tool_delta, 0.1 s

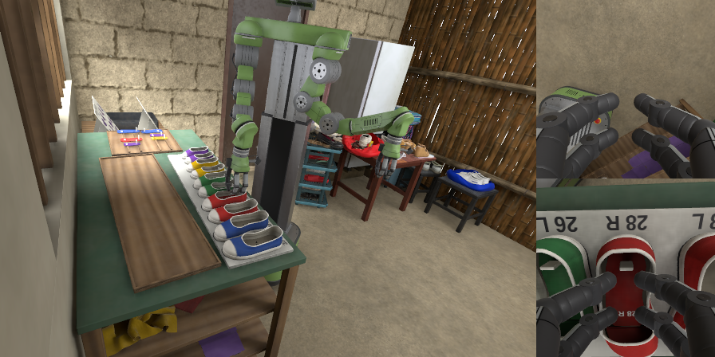R -55 571 1017, -6 100 -3, 48 0 -87, 15, tips 19 -15 147, 18 16 147, -18 16 146, -18 -16 147. L 576 491 1168, 0 100 0, -10 0 -99, 12, tips 18 15 147, 18 -14 147, -18 -14 147, -18 14 147. Base. Camera 1420, 6 44 89, 99 -13 0

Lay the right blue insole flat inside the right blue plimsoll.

R497498478500502500505t500496500i500503500m500502500r500497500 L500500500500500500501i500500500m500500500r500500500 B500500500
